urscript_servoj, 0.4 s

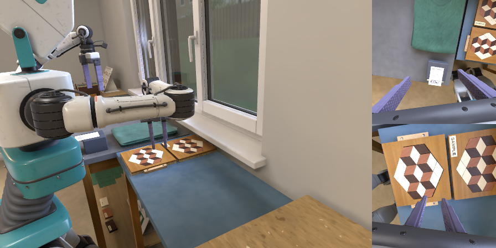R joints 86 25 -87 97 -94 91 15, 455 -74 91, 1 0 -100, 83 -55 1, 40. L joints 126 63 -96 100 -68 113 -140, 399 347 316, 0 0 -100, 0 -100 0, 128. Torso joints 335. Base. Camera -97 -848 505, 64 69 -33, 72 -69 -6
servoj([1.5074, 0.4344, -1.5215, 1.6872, -1.6322, 1.5938, 0.2653]) # right
rq_move(176) # right
servoj([2.2037, 1.1030, -1.6746, 1.7389, -1.1937, 1.9717, -2.4433]) # left
rq_move(0) # left
set_torso([0.335])
set_base([0.000, 0.000, 0.0000])

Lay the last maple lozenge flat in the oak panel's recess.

servoj([1.5573, 0.6985, -1.4624, 1.9779, -1.5392, 1.6689, 0.1040]) # right
servoj([2.2041, 1.1025, -1.6747, 1.7397, -1.1943, 1.9721, -2.4424]) # left
set_base([0.000, 0.000, 0.0002])
